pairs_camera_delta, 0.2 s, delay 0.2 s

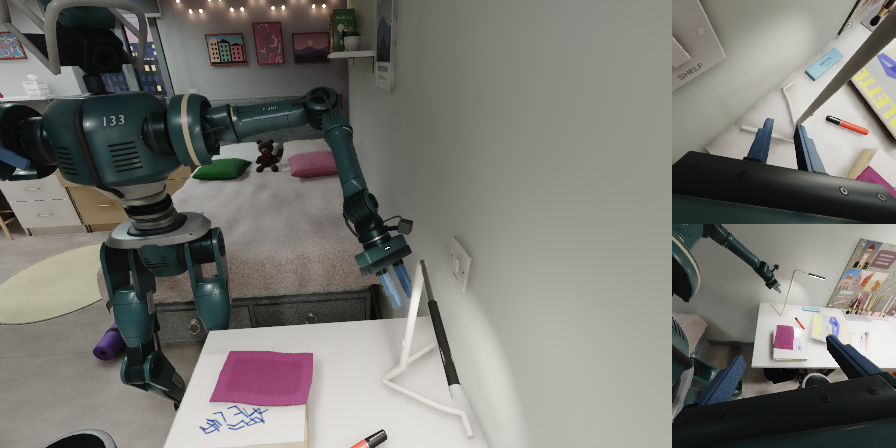R -583 -106 533, 88 44 16, 10 14 -98, 110. L 142 152 666, 42 90 -8, -80 33 -50, 29. Camera 655, -4 -89 -46

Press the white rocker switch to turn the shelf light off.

R: position x=+0 y=+0 z=+0 | L: position x=+45 y=-56 z=+1 rotation rx=-3.0 ry=-15.1 rz=-10.7 grip=-29
